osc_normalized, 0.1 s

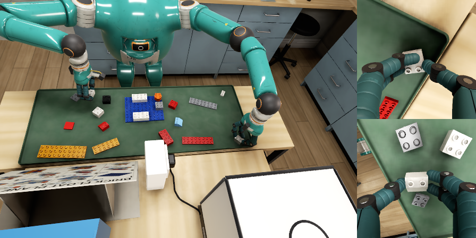R 420 -218 53, -1 0 -100, 96 -27 -1, 27, tips 0 -22 146, 12 23 146, -12 22 146. L 671 380 31, 0 0 -100, 94 35 0, 13, tips 0 16 143, 12 -4 140, -12 -25 147. Base. Camera 1027 -29 778, -52 18 -83, 15 98 12

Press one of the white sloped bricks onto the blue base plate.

[0.031, -0.017, 0.012, 0.000, 0.000, 0.032, 0.80, 0.000, 0.000, 0.000, 0.000, 0.008, 0.002, 0.000, 0.000, 0.000, -0.015, -0.034, 0.051, 0.000, 0.001, -0.118, 0.89, 0.000, 0.020, 0.009, 0.000, -0.014, 0.007, 0.000, -0.012, 0.006, 0.000, 0.000, 0.000]
